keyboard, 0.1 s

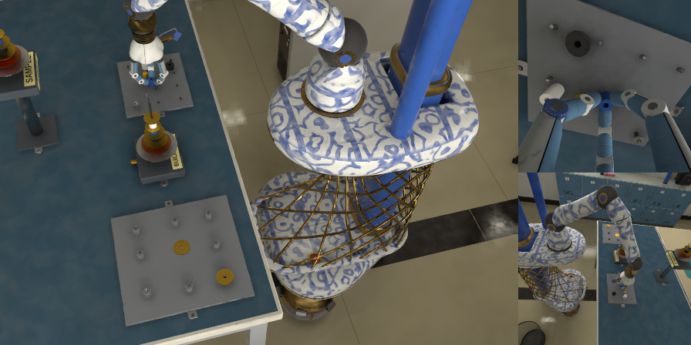R -258 1199 1156, -1 100 1, 5 1 -100, 14, tips 0 -14 147, 14 8 147, -13 8 147. Base. Camera 2028, 3 82 58, 100 -3 0

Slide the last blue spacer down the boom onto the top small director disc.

> x14 thumb 0 4 -2 index -4 -3 -3 middle 4 -3 -3
